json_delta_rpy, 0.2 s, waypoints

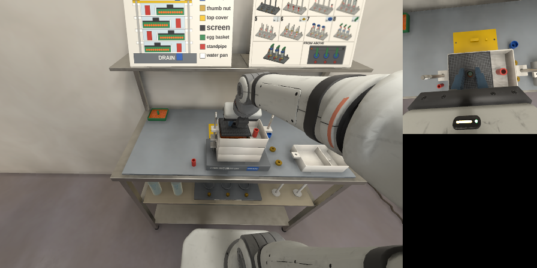R 452 35 216, 50 1 -87, 2 -100 0, 25. Base. Head 1 43. Camera 6 152 572, 73 2 -68, 2 -100 0

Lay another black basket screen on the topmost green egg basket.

{"arm": {"position": {"x": 0.0, "y": 0.0, "z": -2.2}, "grip": 0.01}}
